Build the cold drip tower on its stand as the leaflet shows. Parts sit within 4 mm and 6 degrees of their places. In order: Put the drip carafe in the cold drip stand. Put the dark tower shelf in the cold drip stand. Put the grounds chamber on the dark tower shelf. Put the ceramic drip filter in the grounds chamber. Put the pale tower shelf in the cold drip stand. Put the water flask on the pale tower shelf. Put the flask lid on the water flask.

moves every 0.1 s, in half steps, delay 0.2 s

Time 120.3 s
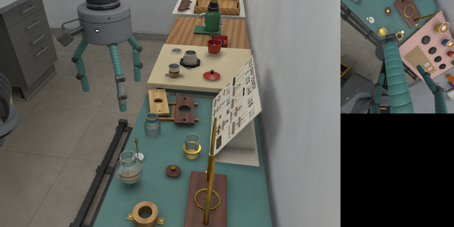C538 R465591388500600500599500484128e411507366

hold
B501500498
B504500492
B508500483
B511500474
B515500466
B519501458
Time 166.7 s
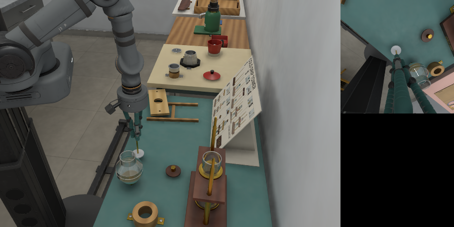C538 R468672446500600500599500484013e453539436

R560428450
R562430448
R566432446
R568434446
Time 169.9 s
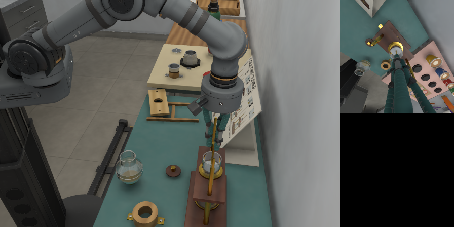C538 R528640395499600500599501483013e476543403

R500528500
R500514500
R498504500
hold
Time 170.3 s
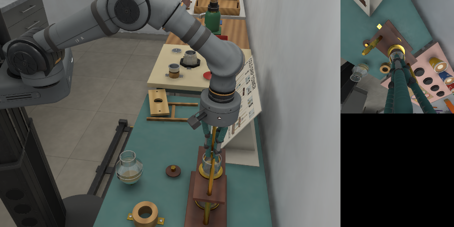C538 R528648395499600500599500483013e477546403

hold
R500500500500500500510
R500500500500500500507e498506498
Re496506498
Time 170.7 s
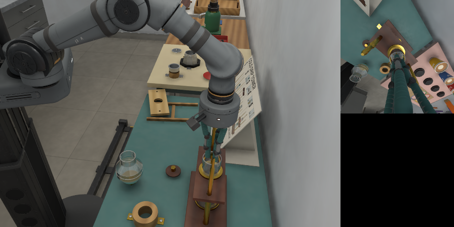C538 R528648395500600500599500483013e477546403

hold
hold
hold
R500480500
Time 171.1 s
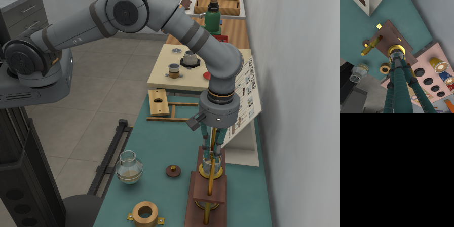C538 R528648395500600500599500483020e476547402

R500462500
R494452506
R482454518
R462464538
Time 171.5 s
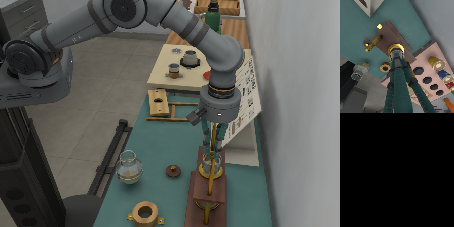C538 R528642395500600500599500483020e475543403

R446476556
R445492574500498502500
R451508588500496502500
R463522596500496502500
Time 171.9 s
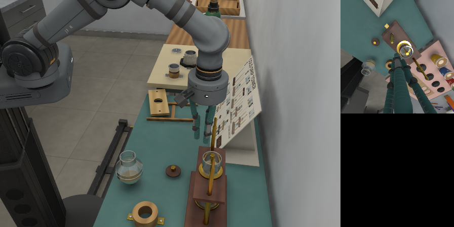C538 R518636406500600500599500484020e466533409

R469528598500496502540e488504550
R473530598502494502540e496510550
R475532598502494500540
R479536598502494500540
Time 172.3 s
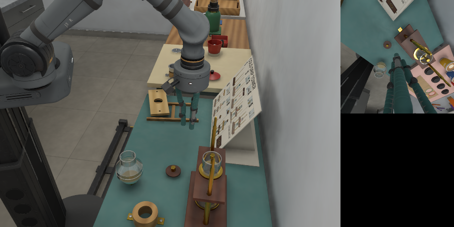C538 R511642427500600499599500488026e464533420

R481538600500494500540
R481538598500494500540
R481536598502494500540
R481536598502492500540
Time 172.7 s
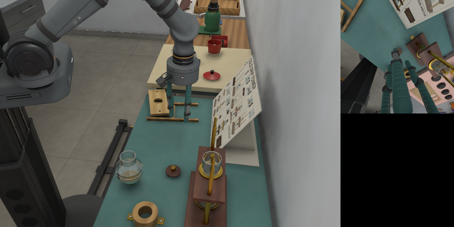C538 R506650449500600499600500492060e466536433

R483538598502492500540
R483538598500492500540e504536566
R483538598500494500540
R481538596502494500532
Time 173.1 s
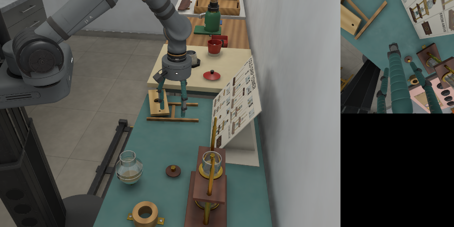C538 R502658470500600499600500498096e467542448

R481538598502492500500
R481538598502492500500
R481538598502494498500
R481538596502494498500
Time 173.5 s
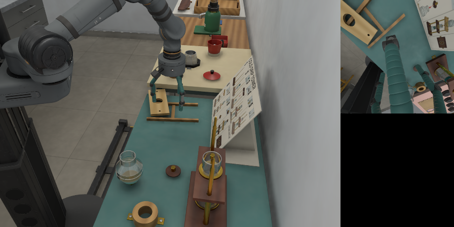C538 R497668494499600499600501503128e468550464

R483538596502494500500
R483540596502494500500e496550566
R483542596502494498500e492556566
R481544596500496498500
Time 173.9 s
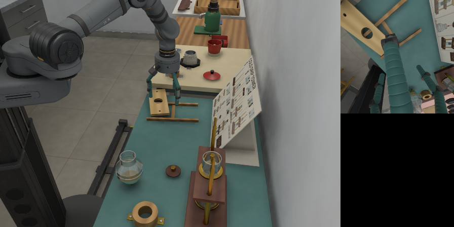C538 R493676515499600500600501507128e468559479

R483546594502496498500
R485552586
R487552574502498500500
R490546550
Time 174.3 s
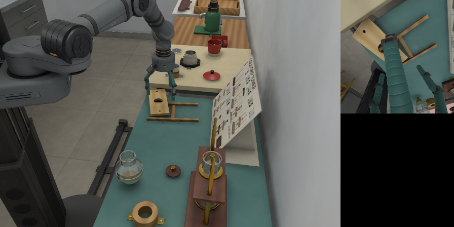C538 R489687534500600499600500510128e467572495

R496536526
R500520508
hold
hold
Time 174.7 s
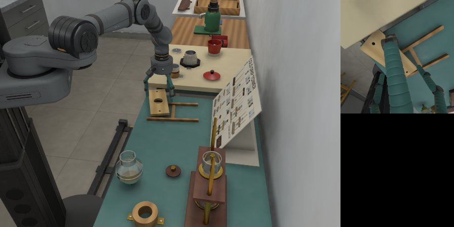C538 R488693539499600500600501510128e466580501

hold
hold
R498508502
R496516502
R496526500
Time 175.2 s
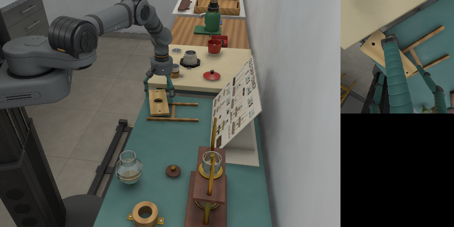C538 R488693539500600500600500510128e466580501

R500532500
R500532498
R500528500
R500518502502498498500
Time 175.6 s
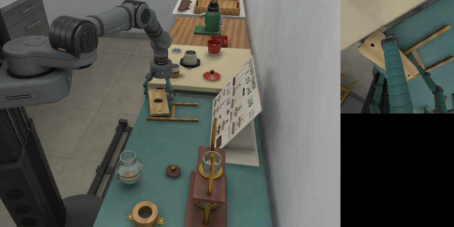C538 R487700539500600500599500510128e467585502

R500506500
R500498500500500500500
hold
hold
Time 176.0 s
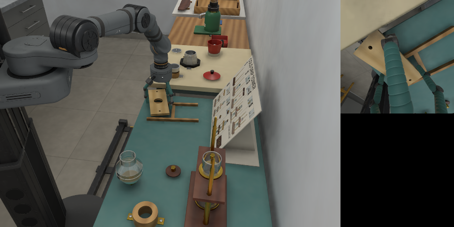C538 R487702539500600500599500511128e466587502

R500502500500500500484
hold
hold
hold
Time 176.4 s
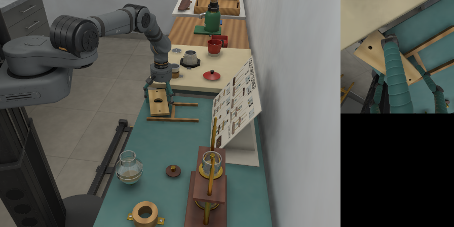C538 R487702539500600500599500511123e466587502

hold
hold
hold
hold
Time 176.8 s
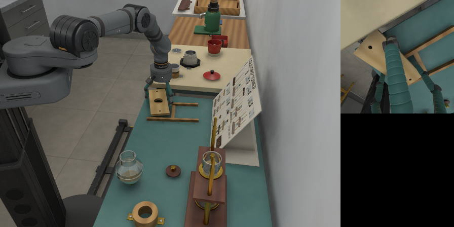C538 R487702539500600500599500511121e466587502

R498488482
R496474462
R498458440
R501448422
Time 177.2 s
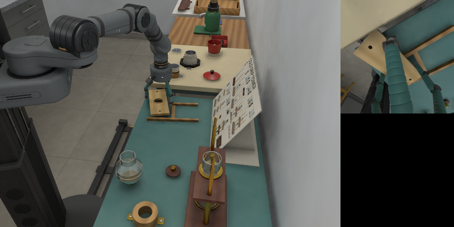C538 R487700536501600500599499511121e466583499

R509442412500502502500e501438428
R515440408498504502500
R519440406498504502500
R521442406498504502500
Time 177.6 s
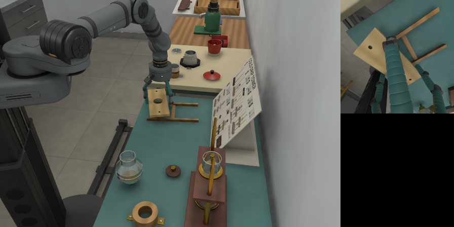C538 R488689521501600501600499510121e466570484

R525442408498506502500
R525442408498506502500
R525442408498506502500e505450426
R527442408498508500500
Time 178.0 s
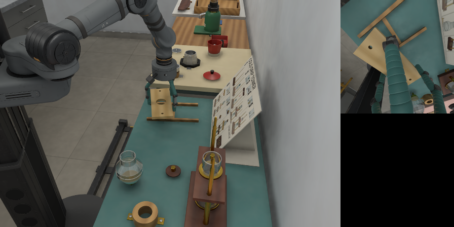C538 R493677500500600501600500506121e468556469

R527440406498508500500
R527440408498508502500
R527442408498508502500
R529442408498508500500
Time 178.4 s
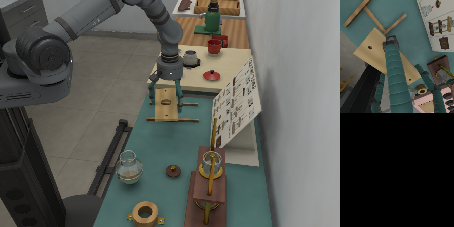C538 R499664480501600501600499501121e467545453

R529442410498506500500
R527442410498508502500
R529442410498508502500e490472436
R529442410500508500500
